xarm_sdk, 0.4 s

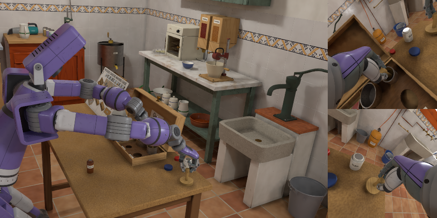R 676 -359 75, 0 0 -100, 96 -28 0, 19, tips 15 27 124, 24 61 125, 6 61 125, -10 41 66. L 644 -68 91, 0 0 -100, -97 24 0, 13, tips 16 -32 124, 22 -60 125, 4 -58 125, -13 -54 122. Base. Camera -147 -1449 877, 49 80 -35, 87 -49 8
right.set_servo_cartesian([675.7, -359.3, 74.7, 179.9, 0.1, 73.8])
right.set_gripper_position(166)
right.move_thumb(15.3, 27.4, 124.4)
right.move_index(24.0, 61.0, 125.4)
right.move_middle(6.0, 61.3, 125.4)
right.move_ring(-9.9, 40.6, 66.1)
left.set_servo_cartesian([643.9, -67.8, 90.9, -179.9, 0.0, -104.1])
left.set_gripper_position(111)
left.move_thumb(15.9, -31.5, 123.7)
left.move_index(21.5, -60.1, 125.2)
left.move_middle(4.4, -58.2, 125.4)
left.move_ring(-12.8, -53.5, 121.9)
base.move(0.0, 0.0, 0.0)

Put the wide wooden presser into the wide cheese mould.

right.set_servo_cartesian([675.5, -359.3, 74.4, 180.0, 0.1, 73.8])
right.set_gripper_position(0)
right.move_thumb(15.8, 37.6, 122.3)
right.move_index(22.8, 55.7, 123.9)
right.move_middle(6.0, 55.7, 123.9)
right.move_ring(-9.9, 40.6, 64.7)
left.set_servo_cartesian([644.1, -67.8, 85.4, -179.8, 0.0, -104.1])
left.set_gripper_position(4)
left.move_thumb(17.3, -49.6, 117.6)
left.move_index(20.4, -47.5, 120.5)
left.move_middle(4.5, -50.5, 121.7)
left.move_ring(-12.8, -54.2, 121.9)
base.move(0.0, 0.1, 0.0)
